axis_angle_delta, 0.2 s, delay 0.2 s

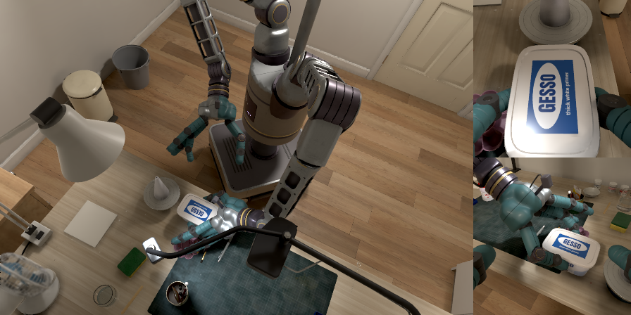R 467 372 988, 31 87 -38, 94 -33 0, 159, tips 0 -95 232, 37 164 206, 0 92 235, -37 161 210. L 568 513 816, 56 -52 -64, -71 -71 -4, 87, tips 0 60 231, 37 -152 216, 0 -55 234, -37 -152 216. Camera 659 937 2017, -23 -45 -86, -94 32 8

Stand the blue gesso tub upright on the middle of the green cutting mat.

right position: -0.1 5.0 -2.4; rotation: 0.10 -0.40 0.91 3.7; gripper: 16.0; thumb: 0.0 0.0 0.0; index: 0.0 -0.1 0.0; middle: 0.0 0.0 0.0; ring: 0.0 0.4 -0.4
left position: -2.0 5.4 4.5; rotation: 0.00 0.01 1.00 6.5; gripper: 7.0; thumb: 0.0 -1.9 -0.2; index: 0.0 1.8 1.1; middle: 0.0 3.2 -0.7; ring: 0.0 1.8 1.1
